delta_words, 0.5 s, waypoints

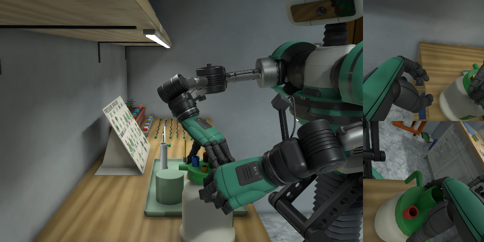R 72 283 784, 0 100 3, 80 2 -60, 96, tips 15 -16 122, 21 106 124, 4 105 125, -12 102 122, -28 101 104. L 85 263 600, -9 69 72, 98 -7 18, 27, tips 15 -26 124, 24 -68 125, 6 -68 125, -10 -41 66, -21 -39 60. Base. Camera 474, 0 20 98, 100 -1 0

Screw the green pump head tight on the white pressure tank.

R right 1 down 10 away 1 tipaway 0 close 10t504573495i499464504m500481501r500501500l500501500 L right 0 close 1t500500500i500500500m500500500r500500500l501500500 B500500500
